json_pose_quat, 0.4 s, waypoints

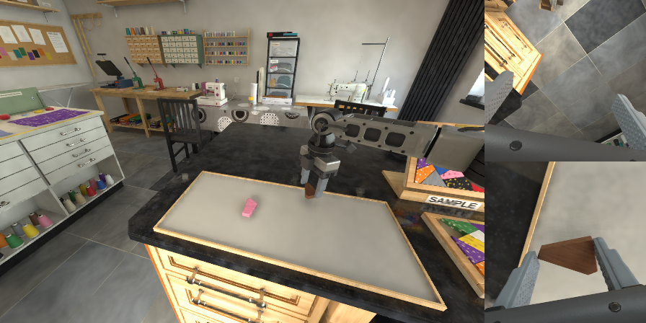R 448 -408 57, 0 0 -100, -100 9 0, 61. L 218 263 433, 0 0 -100, 0 100 0, 110. Base. Head -23 31. Camera 123 -35 412, 79 -34 -51, -39 -92 0
{"right": {"position": [0.448, -0.408, 0.057], "rotation": [0.001, 0.676, -0.737, 0.001], "gripper": 0.061}, "left": {"position": [0.218, 0.263, 0.433], "rotation": [0.000, -0.001, 1.000, 0.000], "gripper": 0.110}, "base": [0.000, 0.000, 0.000], "head": [-0.403, 0.535]}

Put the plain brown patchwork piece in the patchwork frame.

{"right": {"position": [0.339, -0.525, 0.081], "rotation": [0.000, 0.676, -0.737, 0.000], "gripper": 0.055}, "left": {"position": [0.218, 0.263, 0.432]}}
